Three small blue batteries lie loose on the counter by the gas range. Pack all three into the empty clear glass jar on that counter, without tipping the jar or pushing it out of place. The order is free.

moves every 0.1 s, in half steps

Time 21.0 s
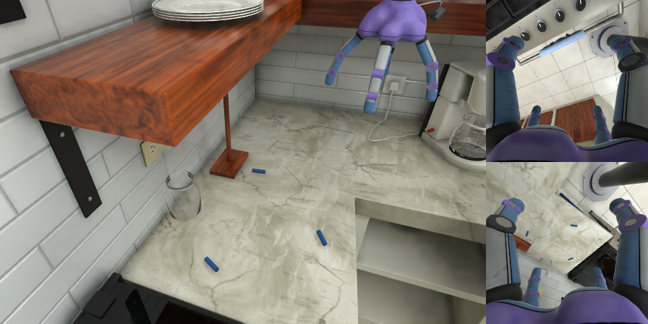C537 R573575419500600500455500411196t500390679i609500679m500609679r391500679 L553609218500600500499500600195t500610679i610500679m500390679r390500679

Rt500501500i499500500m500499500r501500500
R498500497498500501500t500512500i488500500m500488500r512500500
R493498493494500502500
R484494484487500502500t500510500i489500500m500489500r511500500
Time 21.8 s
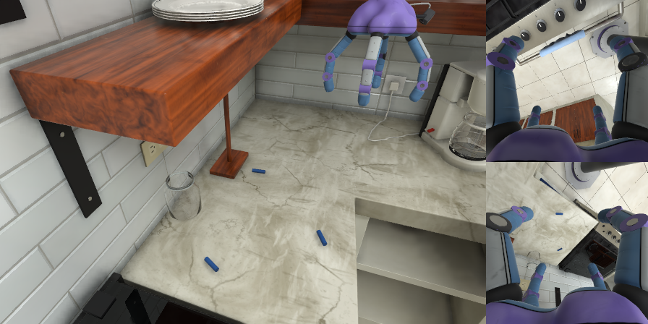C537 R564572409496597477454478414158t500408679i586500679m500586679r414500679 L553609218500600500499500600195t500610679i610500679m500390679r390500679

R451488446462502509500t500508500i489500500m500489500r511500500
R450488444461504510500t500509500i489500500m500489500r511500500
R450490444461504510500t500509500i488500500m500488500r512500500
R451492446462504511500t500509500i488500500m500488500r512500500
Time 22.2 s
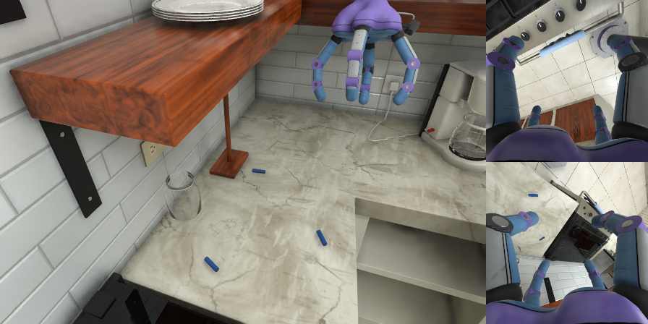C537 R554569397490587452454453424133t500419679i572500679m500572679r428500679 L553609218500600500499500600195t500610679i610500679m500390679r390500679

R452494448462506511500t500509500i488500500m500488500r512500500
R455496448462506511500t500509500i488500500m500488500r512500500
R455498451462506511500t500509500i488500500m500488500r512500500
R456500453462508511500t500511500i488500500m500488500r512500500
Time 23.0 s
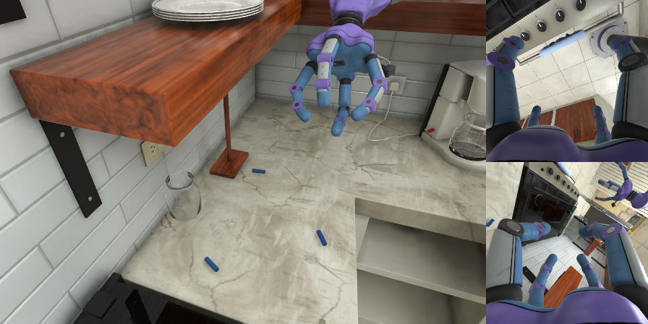C537 R535568376472550418458417464078t500446679i543500679m500543679r457500679 L553609218500600500499500600195t500610679i610500679m500390679r390500679

R465506470465514512500t500512500i487500500m500487500r513500500
R467508476466516511500t500512500i494500500m500494500r506500500
R468508478465518509500t500513500i494500500m500494500r506500500
R468508485465520509500t500513500
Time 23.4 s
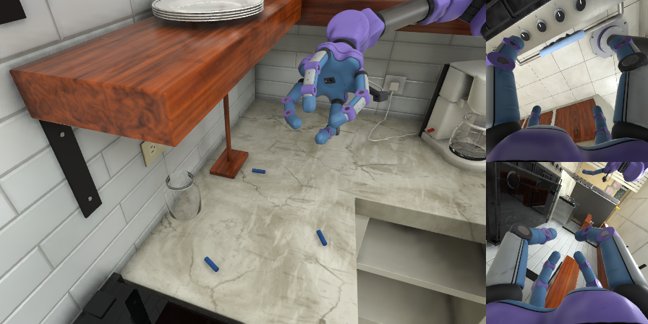C537 R528569371459526412461408491053t500462679i534500679m500534679r466500679 L553609218500600500499500600195t500610679i610500679m500390679r390500679

R469510490467520508500t500503498i491500497m500491497r509500497
R469510494468522507500t500511495i480500491m500480491r520500491
R469512497470524506500t500502500i501500500m500501500r499500500
R471512500472524505500
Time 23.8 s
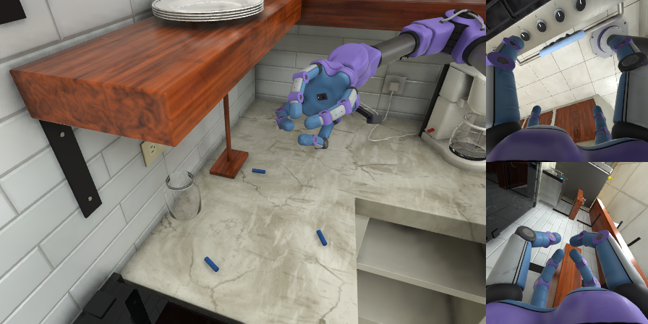C537 R520571370445504417466407518034t500470677i524500676m500524676r476500676 L553609218500600500499500600195t500610679i610500679m500390679r390500679

R472512505473526504500
R471510507473528504500
R473512511472528502500
R476514514473528499500
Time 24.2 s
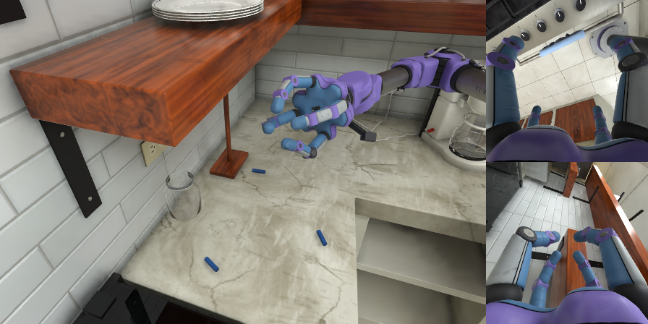C537 R514572373430487430474413542044t500468679i532500679m500532679r468500679 L553609218500600500499500600195t500610679i610500679m500390679r390500679

R478516517476528497500
R479516519477530494500
R481518522477530494500
R484520523477530491500
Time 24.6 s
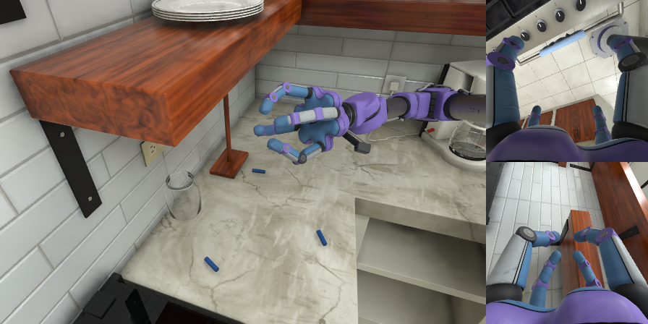C537 R509576378416480450482423561044t500468679i532500679m500532679r468500679 L553609218500600500499500600195t500610679i610500679m500390679r390500679

R485522527479530487500
R489524529481528486500
R490528531481528486500
R494532533482528484500
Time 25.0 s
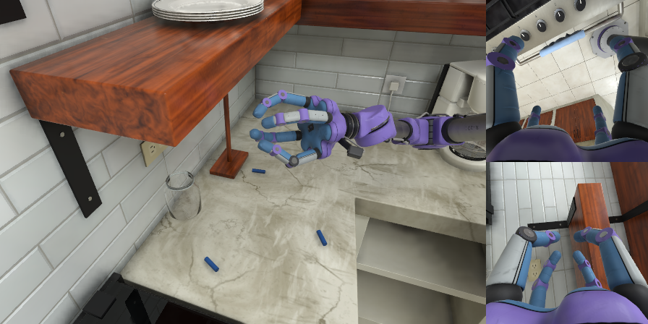C537 R506582385406483471489434575044t500468679i532500679m500532679r468500679 L553609218500600500499500600195t500610679i610500679m500390679r390500679

R496532534481528479500
R499534534483526478500
R499536534484524477500
R501540533485522474500
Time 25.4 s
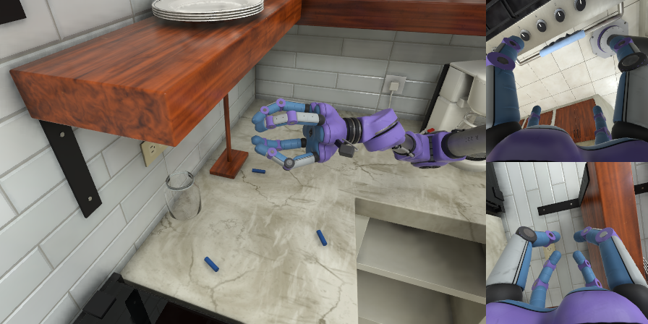C537 R506590393401496490494446584044t500468679i532500679m500532679r468500679 L553609218500600500499500600195t500610679i610500679m500390679r390500679

R502540532486520473500
R503542529486518473500
R504542527488518472500
R506544523489516469500
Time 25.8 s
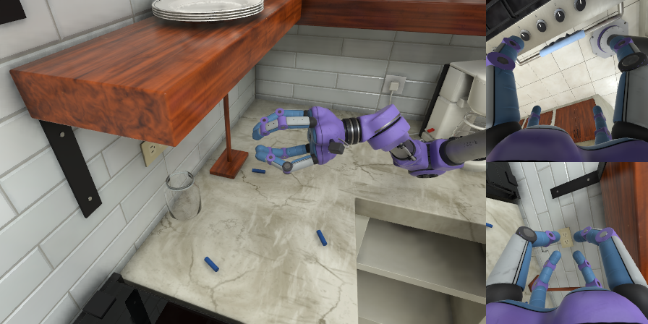C537 R507600400401516502495455589044t500468679i532500679m500532679r468500679 L553609218500600500499500600195t500610679i610500679m500390679r390500679

R508544519490512468500
R508544516492510467500
R509546513494508466500
R508548509495506465500
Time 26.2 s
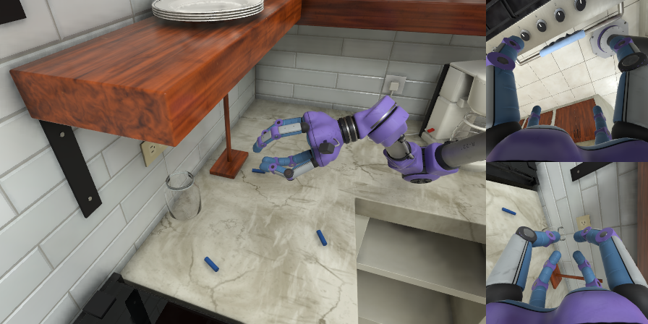C537 R509610403408539507491462592044t500468679i532500679m500532679r468500679 L553609218500600500499500600195t500610679i610500679m500390679r390500679

R510550508495504465500
R514550503496500462500
R517550500497496461500
R519550499499494462500
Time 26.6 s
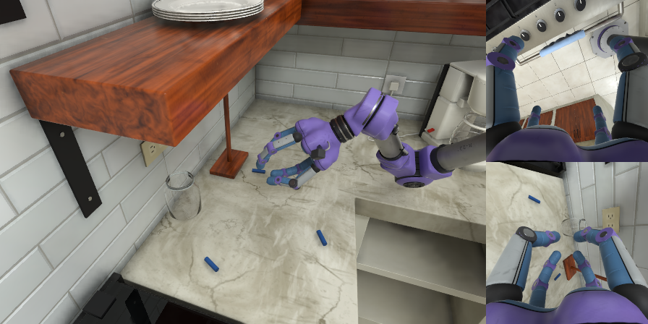C537 R512622403422562505480468593044t500468679i532500679m500532679r468500679 L553609218500600500499500600195t500610679i610500679m500390679r390500679

R522550500499492462500
R526550499499488462500
R530550499500486464500
R535550498501484466500
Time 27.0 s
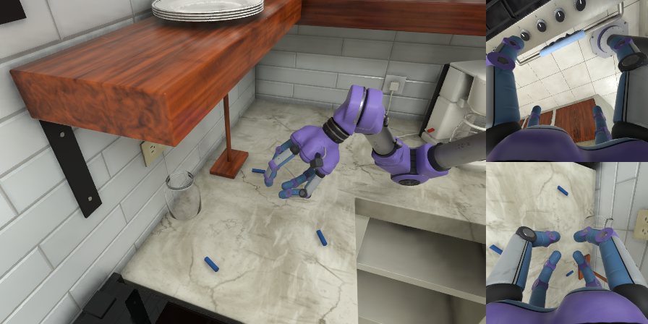C537 R519633403440580499465475590044t500468679i532500679m500532679r468500679 L553609218500600500499500600195t500610679i610500679m500390679r390500679

R538548499502482467500
R543546502502478467500
R548546503502476467500
R551546504503476469500
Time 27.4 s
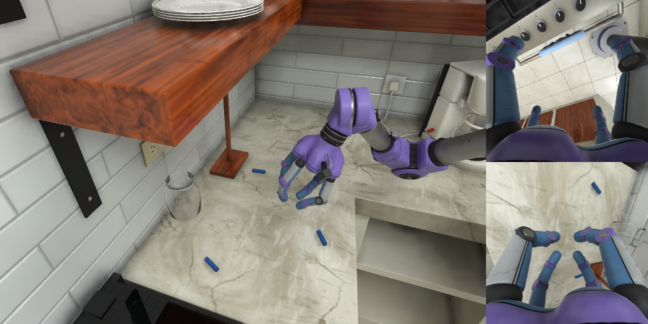C537 R529643402460591492446483582044t500468679i532500679m500532679r468500679 L553609218500600500499500600195t500610679i610500679m500390679r390500679

R554544505504474471500
R557542505504472473500
R558542507504472473500
R558540507502474474500
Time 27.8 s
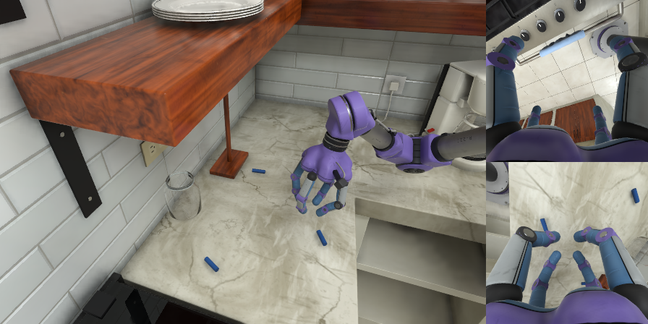C537 R542652403479597489428492569044t500468679i532500679m500532679r468500679 L553609218500600500499500600195t500610679i610500679m500390679r390500679

R554534509501476477500
R544528509503480483500
R531520506502484489500
R518510502502492492500
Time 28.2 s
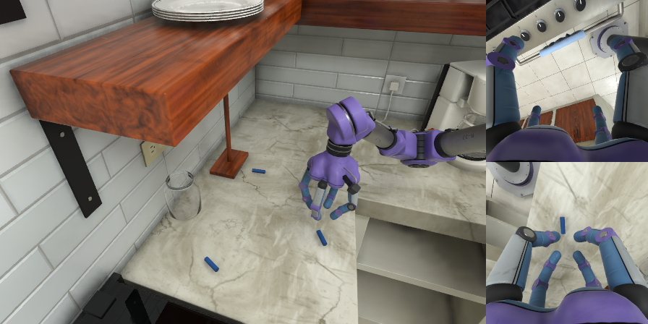C537 R550658404491599489419499559044t500468679i532500679m500532679r468500679 L553609218500600500499500600195t500610679i610500679m500390679r390500679

R512506504501496494500
hold
hold
hold
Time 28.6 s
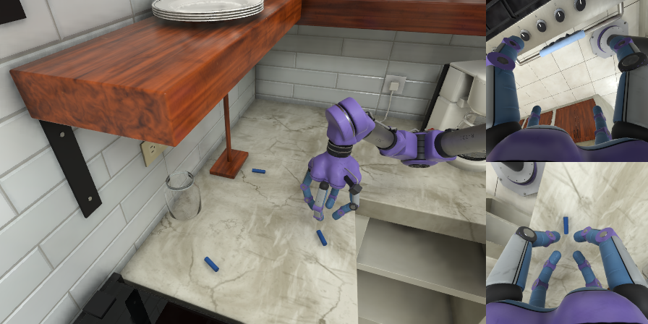C537 R551658405493599489418500558044t500468679i532500679m500532679r468500679 L553609218500600500499500600195t500610679i610500679m500390679r390500679

R499510496
R500522490
R500542483497498499500
R500558478
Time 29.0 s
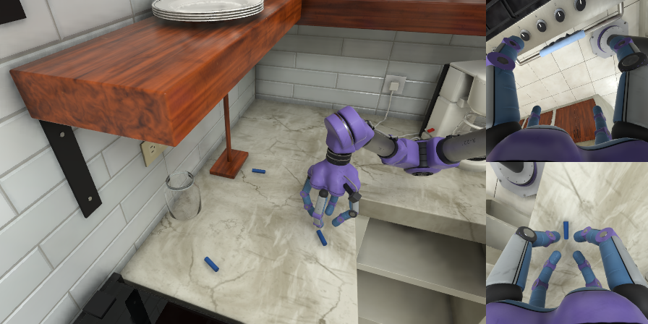C537 R551665402493599488418501557044t500468679i532500679m500532679r468500679 L553609218500600500499500600195t500610679i610500679m500390679r390500679

R501564480499498498500
R499558484501498497500
R499546491
R501532497
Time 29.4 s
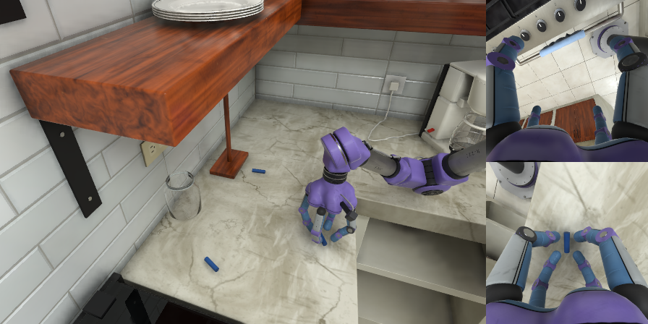C537 R551676399495599488417503556044t500468679i532500679m500532679r468500679 L553609218500600500499500600195t500610679i610500679m500390679r390500679

R500522500502500499500
R500516500
R499510498
hold
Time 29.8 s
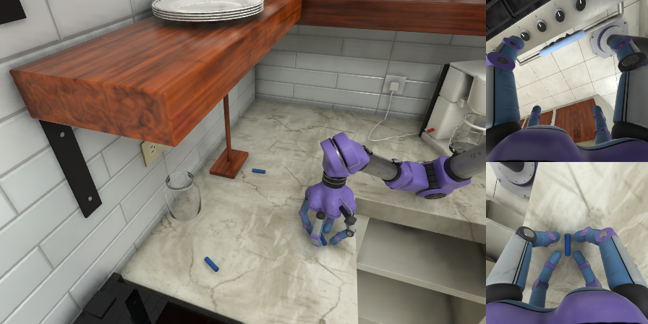C537 R551679399496599489417503556044t500468679i532500679m500532679r470500678 L553609218500600500499500600195t500610679i610500679m500390679r390500679

hold
hold
R499506498t500512500i488500500m500488500r509500501
R499510498
Rt500512500i487500500m500487500r509500501
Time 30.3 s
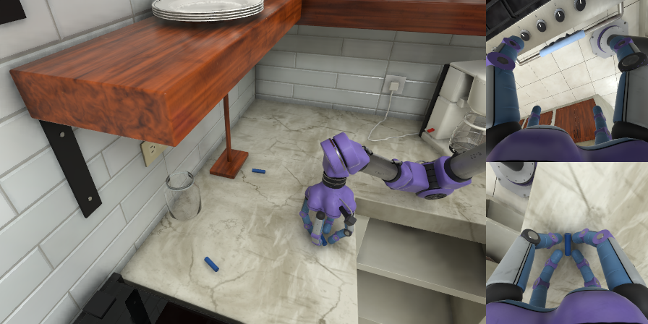C537 R551679400495599489417502556029t500477679i525500680m500525679r476499678 L553609218500600500499500600195t500610679i610500679m500390679r390500679

R499506496i493500499m500494500r503501501
R499498496t500502500i495500499m499500500
R499486496497502499500t500510494i485500491m500485491r513501493
R497464499497506502500t500517489i475499484m500474483r525500484
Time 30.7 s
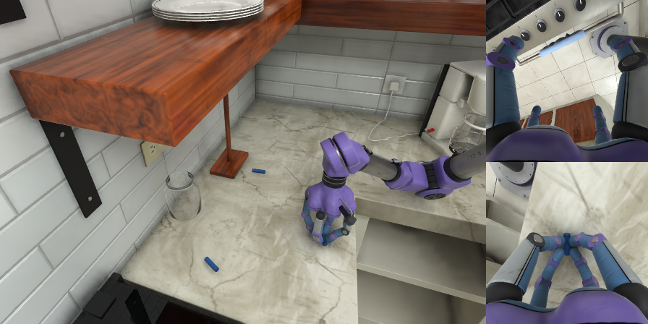C537 R551678399495599489418503557016t500483678i516500678m500519678r481500678 L553609218500600500499500600195t500610679i610500679m500390679r390500679

R489444505495514506500t500513491i480500487m500479487r520500487
R466434511493526507500t500508495m497482489
R440432519490538510500t500508495m496481488r515504490
R422440524488546511500t500509495i486499491r516504490
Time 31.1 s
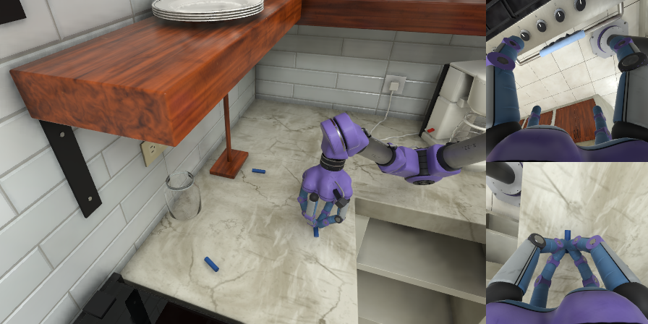C537 R544665401488598486429502571006t500489674i509501673m504515676r486496674 L553609218500600500499500600195t500610679i610500679m500390679r390500679

R415448528486550512500t500510494i485499490m496479487r517504489
R410454527486554515500i484499489m496478486r518504488
R407458530486556515500t500511493i484499488m496477485r519504487
R408460529484556516500t500506496i490499493m496484490r512504492
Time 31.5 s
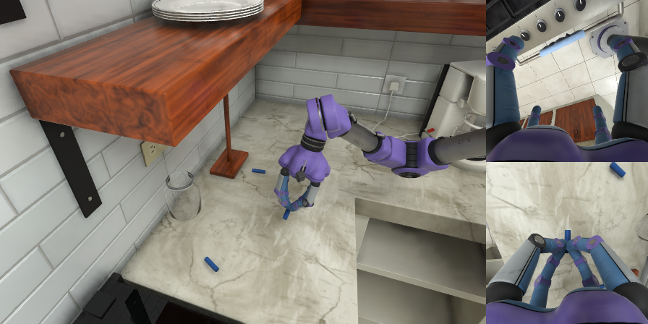C537 R525654408474595483461506592006t500489674i508501673m504514676r487495674 L553609218500600500499500600195t500610679i610500679m500390679r390500679

R407460527484556518500t500499500i499500499m496493496r503505498
R407460527484556518500t500493503i508500504m496502501r495505503
R407462527484556518500i508501504m496503501r494505503
R410466527484556518500
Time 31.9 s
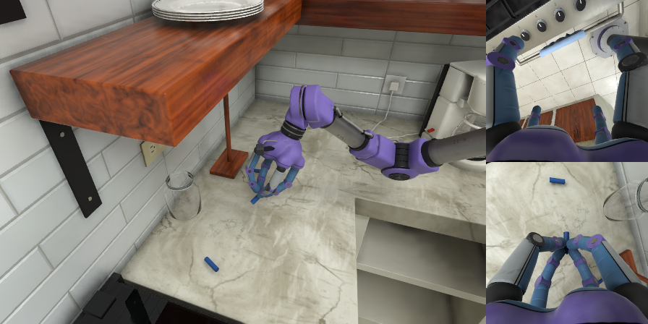C537 R504646414457589485500516599013t500484676i513500675m501516677r483499676 L553609218500600500499500600195t500610679i610500679m500390679r390500679

R413470525485554517500t500508496i490501494m499488493r512501493
R416476523487550516500t500519489i474500482m500473482r527500482
R418480522487546516500t500499502i503499503m500502503r499500503
R419484523487544516500t500494505i508500506r494500506
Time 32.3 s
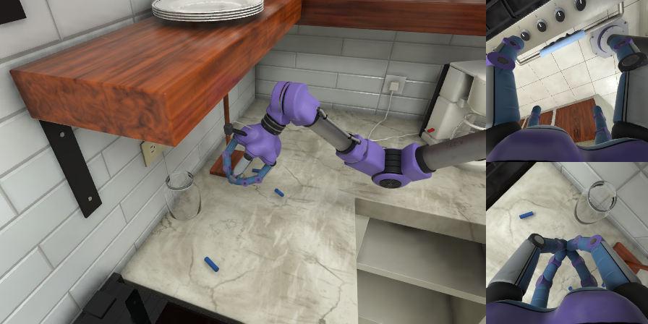C537 R486640419444583494533529590003t500488675i510500674m499511674r489500674 L553609218500600500499500600195t500610679i610500679m500390679r390500679

R421488522487544513500t500494503i506500503m500506503r494500503
R418492522488542511500t500503498i495500497m500495497r505500497
R415494521490540510500t500499501i502500501m500502501r499500501
R416498523491534508500i503500502m500502502
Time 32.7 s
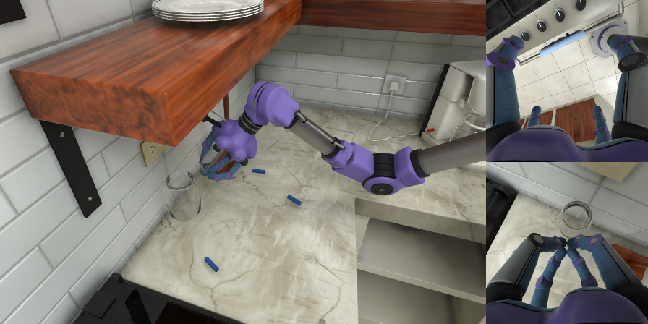C537 R468637425439579503555540573008t500486677i513500676m499513676r486500676 L553609218500600500499500600195t500610679i610500679m500390679r390500679

R418500522495526506500t500498502i504500503m501503503r497500503
R427502521498518504500
R438502515499510503500
R465502509
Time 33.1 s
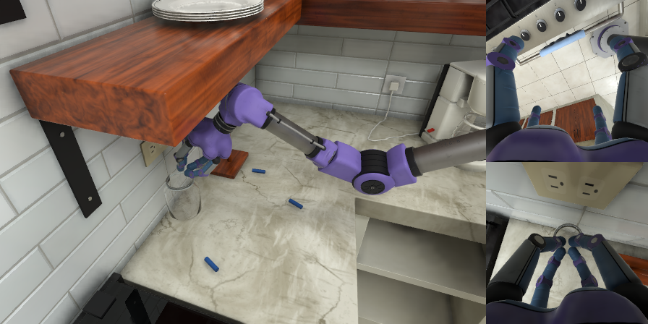C537 R452637429438578509564544563014t500483679i517500679m500517679r483500679 L553609218500600500499500600195t500610679i610500679m500390679r390500679

R488502503
hold
hold
R510500500500500500500t500493500i507500500m500507500r493500500
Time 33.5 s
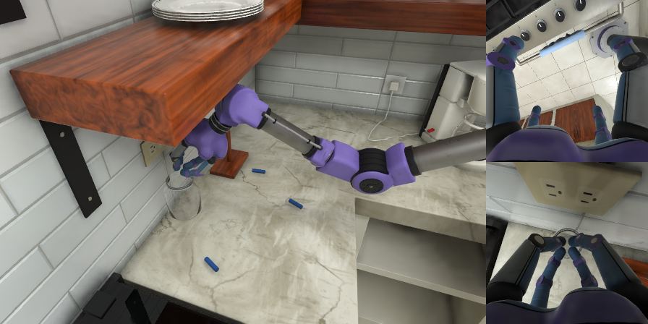C537 R451637430437577509564544563014t500483679i517500679m500516679r483500679 L553609218500600500499500600195t500610679i610500679m500390679r390500679

R523498501t500485500i515500500m500515500r485500500
R544498504502496499500
R562502506504490499500
R573500508508478497500
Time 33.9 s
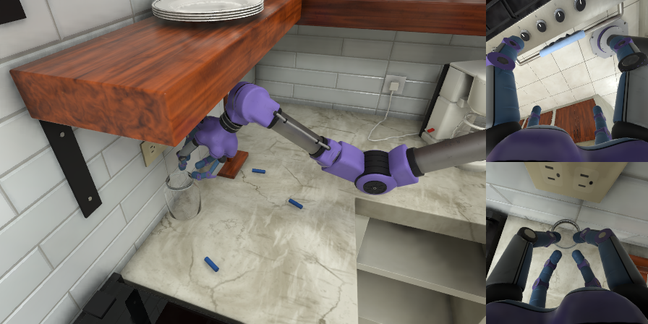C537 R459637431437577509562543566041t500469679i530500679m500530679r470500679 L553609218500600500499500600195t500610679i610500679m500390679r390500679

R576502509511466495500
R571502508516458492500
R566504508517454489500
R562506509517450489500
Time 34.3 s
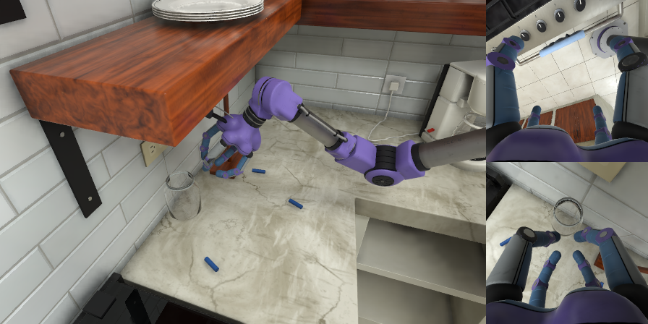C537 R475637432439579500542532585043t500468679i532500679m500531679r468500679 L553609218500600500499500600195t500610679i610500679m500390679r390500679

R562508509518446488500
R563510508520442487500
R564510509519440485500
R567516510520436484500
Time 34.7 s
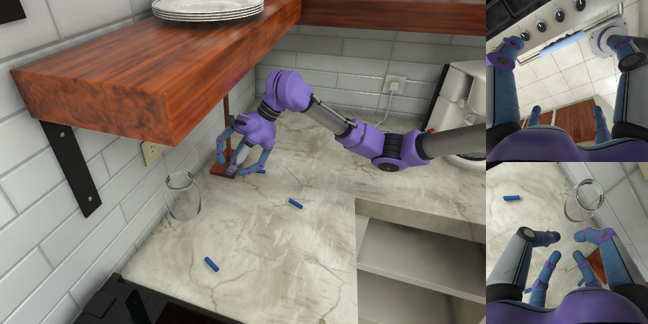C537 R489640433448585490507516599043t500468679i532500679m500531679r468500679 L553609218500600500499500600195t500610679i610500679m500390679r390500679

R569518509523434484500
R569520509523432484500
R569524509523430484500
R566528508523430484500
